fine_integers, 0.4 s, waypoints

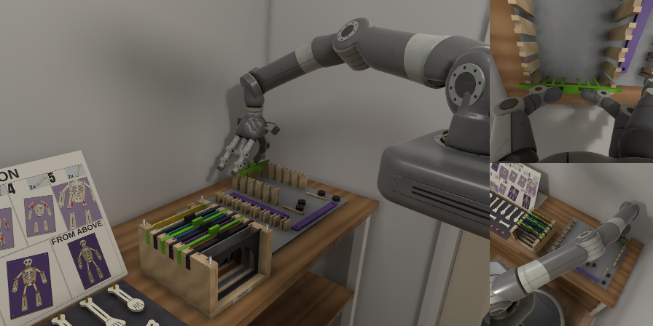R 787 -132 83, 0 0 -100, -16 99 0, 31, tips 0 -28 158, 30 125 157, 0 26 160, -30 125 156. Base. Camera -159 740 559, 70 -62 -35, -65 -76 4
78710,-13239,8260,2499,-31283,0,3113,0,-2833,15782,3034,12472,15671,0,2610,16030,-3034,12520,15629,0,0,0

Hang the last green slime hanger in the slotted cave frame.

78624,-13210,7717,2491,-31295,7,3052,0,-2820,15789,3034,12515,15629,0,2600,16039,-3034,12598,15554,-11,0,-1
